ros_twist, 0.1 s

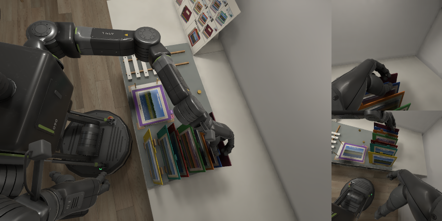R 251 -190 1104, -43 22 -88, 90 -1 -44, 96, tips 15 -12 123, 23 106 124, 6 106 125, -10 40 66, -22 39 60. L 674 -80 991, 24 -62 -74, -94 -33 -3, 13, tips 15 -33 124, 23 -62 125, 6 -61 125, -10 -40 65, -22 -39 59. Base. Camera 426 -155 1592, 6 33 -94, 99 8 9

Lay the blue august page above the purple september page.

right_twist: {linear: {x: 0.000, y: 0.000, z: 0.000}, angular: {x: 0.00, y: 0.00, z: 0.00}}
right_gripper: {position: 0.096}
right_thumb: {thumb_x: 0.000, thumb_y: 0.000, thumb_z: 0.000}
right_index: {index_x: 0.000, index_y: 0.000, index_z: 0.000}
right_middle: {middle_x: 0.000, middle_y: 0.000, middle_z: 0.000}
right_ring: {ring_x: 0.000, ring_y: 0.000, ring_z: 0.000}
right_little: {little_x: 0.000, little_y: 0.000, little_z: 0.000}
left_twist: {linear: {x: -0.009, y: 0.000, z: -0.032}, angular: {x: 0.00, y: 0.00, z: 0.00}}
left_gripper: {position: 0.012}
left_thumb: {thumb_x: -0.003, thumb_y: 0.035, thumb_z: 0.009}
left_index: {index_x: 0.000, index_y: 0.000, index_z: 0.000}
left_middle: {middle_x: 0.000, middle_y: 0.000, middle_z: 0.000}
left_ring: {ring_x: 0.001, ring_y: 0.002, ring_z: 0.012}
left_little: {little_x: 0.009, little_y: 0.000, little_z: 0.013}
cmd_vel: {linear: {x: 0.000, y: 0.000}, angular: {z: 0.00}}
